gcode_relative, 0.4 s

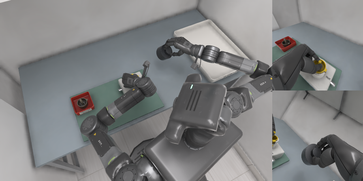R 415 -331 1080, 58 18 -79, 76 23 61, 30, tips 14 25 124, 20 71 125, 4 70 125, -12 66 122, -28 68 109. L 454 -103 996, 41 -50 -76, -76 -65 3, 2, tips 16 -34 125, 16 -56 126, 7 -46 63, -10 -43 56, -22 -41 51. Base. Camera 3 218 1825, 38 -30 -88, -62 -79 0

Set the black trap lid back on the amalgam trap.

T1 G91 G1 X0.0 Y0.0 Z0.0 A0.0 B0.0 C0.0 S15.4
T2 G91 G1 X0.1 Y-0.3 Z-9.4 A0.0 B0.0 C0.0 S0.0
